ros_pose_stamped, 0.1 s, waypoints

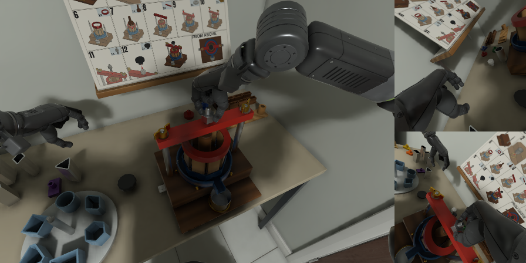R 428 -121 275, 0 -1 -100, 77 64 -1, 13, tips 13 27 124, 15 66 125, 7 43 68, -10 40 61, -21 40 54. L 520 230 181, 21 -15 -97, -79 55 -26, 44, tips 15 -17 125, 23 -77 126, 6 -76 125, -10 -41 66, -21 -39 60. Base. Head -13 43. Camera 111 -19 578, 65 -16 -74, -22 -98 2
right_pose: {position: {x: 0.4282, y: -0.1213, z: 0.2745}, orientation: {x: -0.427, y: -0.904, z: 0.004, w: 0.000}}
right_gripper: {position: 0.0126}
right_thumb: {thumb_x: 0.0126, thumb_y: 0.0273, thumb_z: 0.1241}
right_index: {index_x: 0.0148, index_y: 0.0664, index_z: 0.1248}
right_middle: {middle_x: 0.0067, middle_y: 0.0433, middle_z: 0.0677}
right_ring: {ring_x: -0.0096, ring_y: 0.0403, ring_z: 0.0606}
right_little: {little_x: -0.0206, little_y: 0.0398, little_z: 0.0544}
left_pose: {position: {x: 0.5197, y: 0.2304, z: 0.1813}, orientation: {x: -0.460, y: 0.878, z: -0.115, w: 0.060}}
left_gripper: {position: 0.0444}
left_thumb: {thumb_x: 0.0148, thumb_y: -0.0170, thumb_z: 0.1246}
left_index: {index_x: 0.0234, index_y: -0.0766, index_z: 0.1257}
left_middle: {middle_x: 0.0059, middle_y: -0.0761, middle_z: 0.1252}
left_ring: {ring_x: -0.0099, ring_y: -0.0406, ring_z: 0.0660}
left_little: {little_x: -0.0211, little_y: -0.0388, little_z: 0.0600}
base: {forward: 0.0000, left: 0.0000, turn_left: 0.000}
head: {pan: -0.220, tilt: 0.758}

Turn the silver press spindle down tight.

right_pose: {position: {x: 0.4279, y: -0.1191, z: 0.2740}, orientation: {x: -0.626, y: -0.780, z: 0.000, w: 0.003}}
right_gripper: {position: 0.0003}
right_thumb: {thumb_x: 0.0156, thumb_y: 0.0363, thumb_z: 0.1221}
right_index: {index_x: 0.0158, index_y: 0.0584, index_z: 0.1229}
right_middle: {middle_x: 0.0066, middle_y: 0.0433, middle_z: 0.0656}
right_ring: {ring_x: -0.0097, ring_y: 0.0403, ring_z: 0.0582}
right_little: {little_x: -0.0206, little_y: 0.0397, little_z: 0.0527}
left_pose: {position: {x: 0.5197, y: 0.2314, z: 0.1809}, orientation: {x: -0.460, y: 0.878, z: -0.116, w: 0.059}}
left_gripper: {position: 0.0442}
left_thumb: {thumb_x: 0.0147, thumb_y: -0.0171, thumb_z: 0.1246}
left_index: {index_x: 0.0234, index_y: -0.0767, index_z: 0.1257}
left_middle: {middle_x: 0.0059, middle_y: -0.0760, middle_z: 0.1252}
left_ring: {ring_x: -0.0099, ring_y: -0.0407, ring_z: 0.0660}
left_little: {little_x: -0.0208, little_y: -0.0387, little_z: 0.0600}
base: {forward: 0.0000, left: 0.0001, turn_left: 0.000}
